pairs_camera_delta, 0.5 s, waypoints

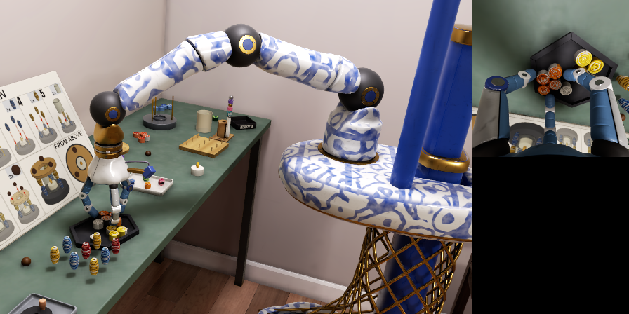R -289 129 1164, -9 91 40, -54 29 -79, 51, tips 0 -35 147, 28 16 147, -29 16 146. Base. Camera 1405, 10 -92 -39

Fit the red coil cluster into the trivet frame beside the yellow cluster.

position x=+1 y=-15 z=-7 grip=+1 thumb thumb_x=+0 thumb_y=+0 thumb_z=+0 index index_x=+1 index_y=+1 index_z=+0 middle middle_x=+0 middle_y=+1 middle_z=+0
